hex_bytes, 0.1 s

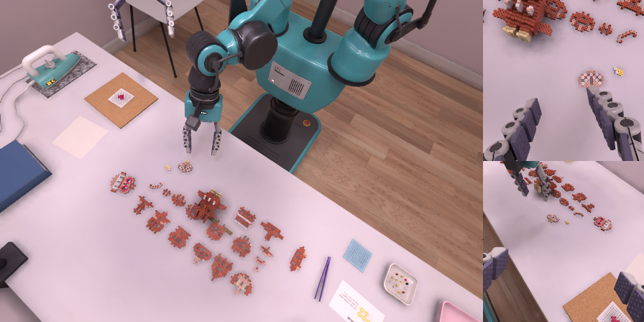R -226 423 555, 16 60 -78, -98 3 -18, 116. L -71 549 291, -10 95 -30, -99 -10 1, 57. Camera 651, 7 91 42, 100 -7 0

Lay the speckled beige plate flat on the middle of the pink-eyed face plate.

8008008008008008000007FD880865815832873822
